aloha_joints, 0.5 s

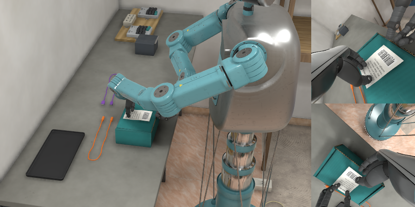R joints 59 9 -100 111 27 -100 -68, 365 -20 932, 90 -13 -42, -42 6 -91, 18, tips 15 30 125, 22 64 126, 4 64 126. L joints 65 10 -80 59 95 -56 -58, 483 -29 910, 0 0 -100, 9 100 0, 30, tips 15 -24 124, 21 -69 125, 4 -69 125. Torso joints 405. Base. Camera 236 1610 2026, 7 -84 -54, -100 -9 1
[1.137, 0.166, -1.393, 1.027, 1.655, -0.984, -1.020, 0.31, 0.015, -0.024, 0.124, 0.021, -0.069, 0.125, 0.004, -0.069, 0.125, 1.034, 0.158, -1.746, 1.941, 0.474, -1.752, -1.193, 0.19, 0.015, 0.030, 0.125, 0.022, 0.064, 0.126, 0.004, 0.064, 0.126, 0.405, 0.000, 0.000, 0.000]

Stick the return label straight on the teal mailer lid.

[1.137, 0.239, -1.412, 1.202, 1.604, -0.973, -0.896, 0.32, 0.015, -0.024, 0.124, 0.021, -0.069, 0.125, 0.004, -0.071, 0.126, 1.089, 0.338, -1.716, 2.168, 0.514, -1.801, -1.199, 0.18, 0.015, 0.031, 0.125, 0.021, 0.063, 0.125, 0.004, 0.064, 0.126, 0.405, 0.000, 0.000, 0.000]
